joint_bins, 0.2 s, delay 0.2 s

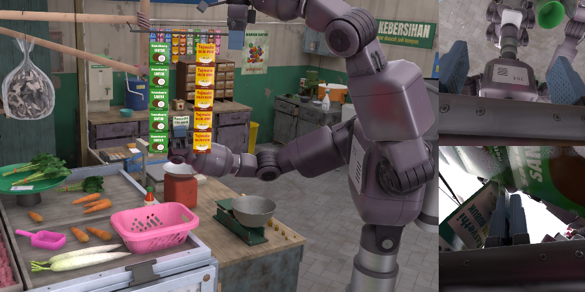R joints 57 18 -16 54 -13 76 -169, 704 -83 1323, -15 67 73, -26 69 -68, 2. L joints 153 38 -128 58 -22 105 -146, 525 68 1617, 0 0 -100, 0 -100 0, 94. Torso joints 319. Camera 455 1396 1727, 7 -95 -30, -99 -9 5

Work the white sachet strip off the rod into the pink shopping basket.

126 126 128 122 127 135 125 0 128 128 128 128 128 128 128 255 128
